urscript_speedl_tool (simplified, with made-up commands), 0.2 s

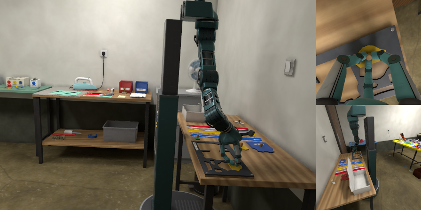R 360 445 1002, 28 96 -10, -75 15 -65, 7, tips 0 -12 152, 13 8 152, -7 4 150. Base. Camera 475, 1 20 98, 100 -5 0

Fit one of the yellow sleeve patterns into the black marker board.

speedl(in_tool([0.002, 0.000, -0.002, 0.00, 0.00, 0.00]), a=5)
rq_move(240)
set_thumb([-0.003, -0.047, 0.023])
set_index([0.057, 0.041, 0.036])
set_middle([-0.038, 0.018, 0.016])
set_base([0.000, 0.000, 0.00])
